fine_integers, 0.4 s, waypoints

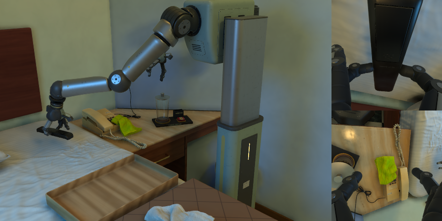R 474 54 334, -16 40 -90, -15 89 42, 92, tips 0 -56 145, 23 102 129, 0 54 147, -23 101 131. L 517 665 138, 27 11 -96, -44 90 -2, 39, tips 0 29 129, 23 -83 143, 0 -28 131, -23 -77 145. Base. Camera -1055 1197 809, 74 -59 -34, -62 -78 -1
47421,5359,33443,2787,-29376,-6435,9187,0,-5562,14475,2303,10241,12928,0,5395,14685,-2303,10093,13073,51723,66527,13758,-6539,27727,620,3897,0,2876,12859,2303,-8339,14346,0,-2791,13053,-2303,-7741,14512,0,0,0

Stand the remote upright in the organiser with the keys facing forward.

47407,5352,33456,2795,-29373,-6443,7468,0,-4535,14473,2303,10233,12936,0,4370,14684,-2303,10164,13010,51686,66435,13820,-6670,27775,680,2451,0,2005,12559,2303,-8805,14001,0,-1298,12458,-2303,-7824,14470,12,-14,0
